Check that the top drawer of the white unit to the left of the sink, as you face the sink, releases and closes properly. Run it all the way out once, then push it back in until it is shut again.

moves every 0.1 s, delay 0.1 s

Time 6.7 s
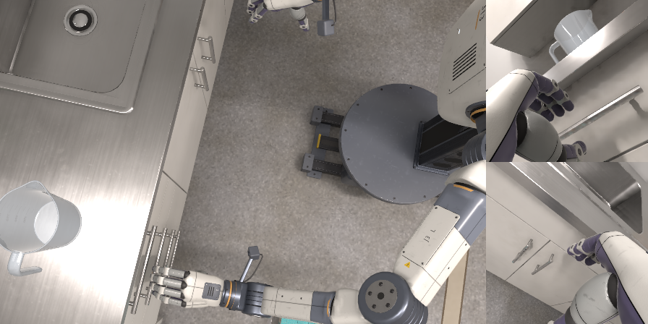C580 R517723368500600500402500520096t515488623i521606624m504606625r487607622l472604602e565687442 L450760234411542519541591491039t515480624i521427626m504426625r488426622l472424609e563709224

L473505507500500500500t500496500i500506500m500505500r500505500l500505500e483518517
L479506505t500496500i500506500m500505500r500505500l500505500e487517515
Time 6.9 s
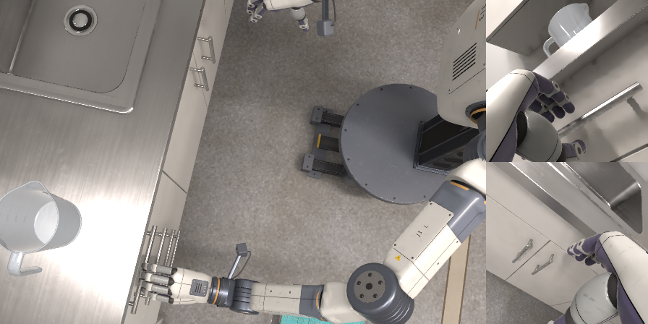C580 R517723368500600500402500520096t515488623i521606624m504606625r487607622l472604602e565687442 L445760235411542519541591491034t515479624i521430626m504429625r488428622l472427609e561711226

L486504503t500496500i500506500m500505500r500505500l500505500e491513511
L492503502t500496500i500506500m500505500r500505500l500505500e495509507
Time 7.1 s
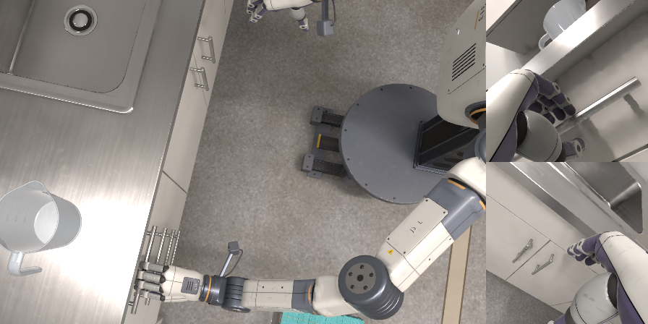C580 R517723368500600500402500520096t515488623i521606624m504606625r487607622l472604602e565688442 L441762236411542519542591491029t515476624i521434626m504432625r488431622l472430609e558715230

Lt500496500i500506500m500505500r500505500l500505500
L499501500t500496500i500506500m500505500r500505500l500505500
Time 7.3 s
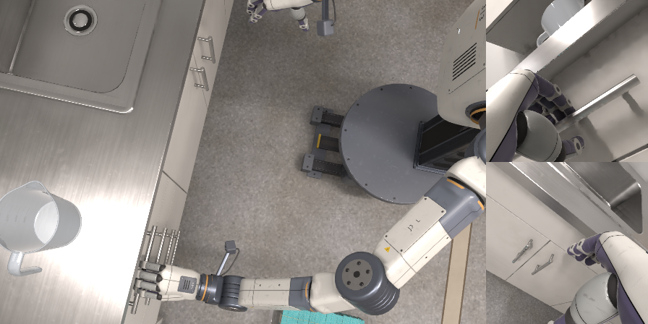C580 R517723368500600500402500520096t515488623i521606624m504606625r487607622l472604602e565687442 L440762236411542519541591491023t516474624i521438626m504435625r488435622l472433609e557717231

Lt499495500i500506500m500505500r500505500l500505500
Lt499495500i500506500m500505500r500505500l500505500
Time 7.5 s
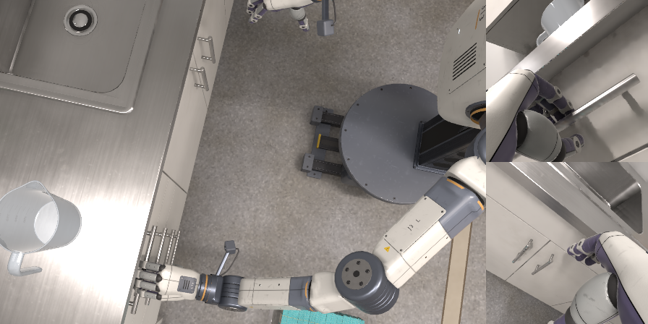C580 R517723368500600500402500520096t515488623i521606624m504606625r487607622l472604602e565687442 L440762236411542519541591491017t516472624i521441626m504438625r488438622l472436609e557717232

Lt500495500i500506500m500505500r500505500l500505500
Lt500495500i500506500m500505500r500505500l500505500
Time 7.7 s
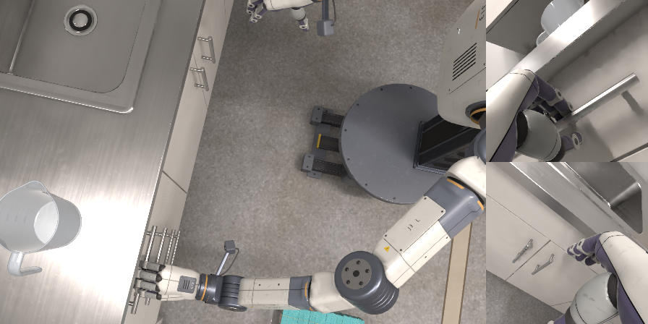C580 R517723368500600500402500520096t515488623i521606624m504606625r487607622l472604602e565687442 L440762236411542519541591491011t515469624i521445626m504441626r488441622l472439609e557717232

Lt500495500m500506500r500505500l500506500
Lt500495500i500502499m500506500r500506500l501500500
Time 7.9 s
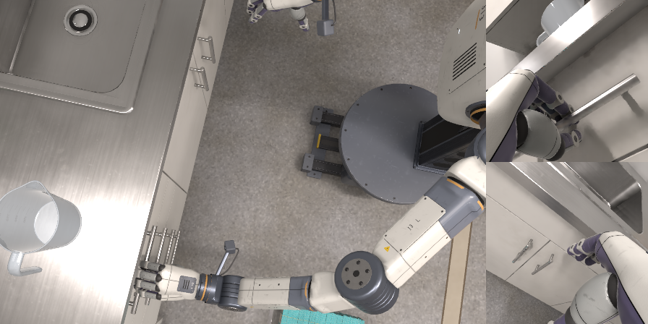C580 R517723368500600500402500520096t515488623i521606624m504606625r487607622l472604602e565687442 L440762236411542519541591491006t515466625i521446627m504444626r488444622l472442609e557717232

Lt500495500
L501502500t500495500
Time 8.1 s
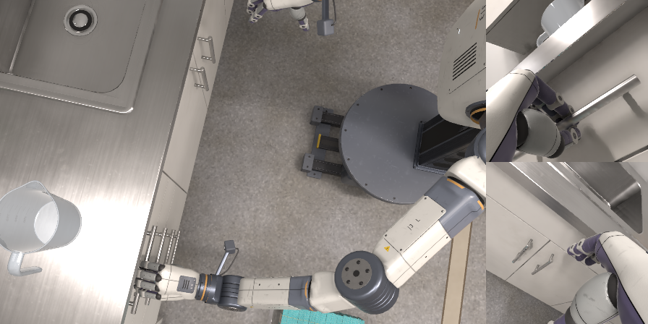C580 R517723368500600500402500520096t515488623i521606624m504606625r487607622l472604602e565687442 L440762236411542519541591491000t515463625i521447626m504448626r488447622l472442610e556717232

L504501499t500495500
L509500498t501491497i499507498m500503499r500504499l500501500
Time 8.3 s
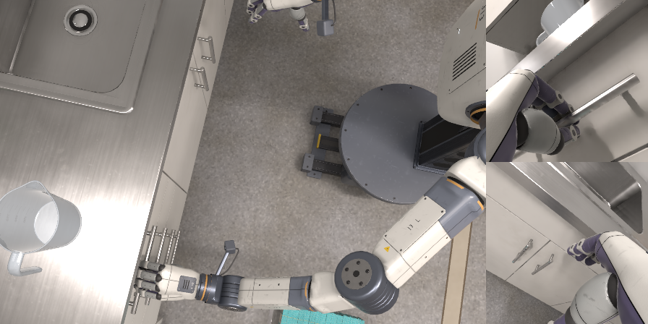C580 R517723368500600500402500520096t515488623i521606624m504606625r487607622l472604602e565687442 L440762236411542519541591491000t515460625i521447626m504449626r487448622l473440610e557717232

L517500496t502479490i499515494m500506496r501505498l500502499
L527500494t504469482i498523489m501510494r501509496l501504499
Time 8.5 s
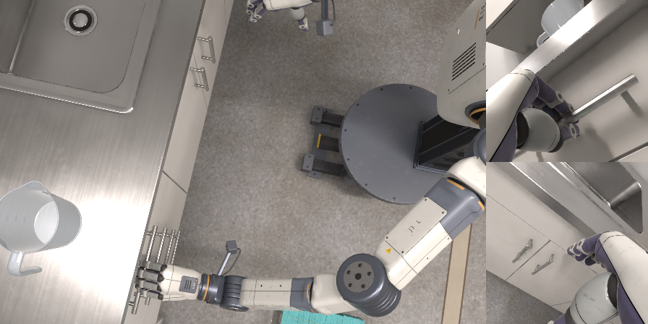C580 R516724368500600500402500520096t515488623i521606624m504606625r487607622l472604602e566687442 L441762236411542519542591491000t515458624i521445627m504449626r487446623l472440610e557717230

L540500491t505469482r502509496
L549499489t504469483i497522490r501507497l501503499
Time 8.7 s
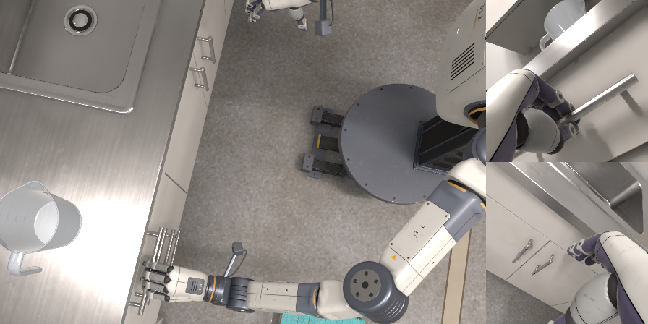C580 R516724368500600500402500520096t515488623i521606624m504606625r487607622l472604602e565687442 L447762235411543519542591491000t515456623i522447626m505451624r487448623l472440609e561715227

L553499488i498520491l500503499
L555499487
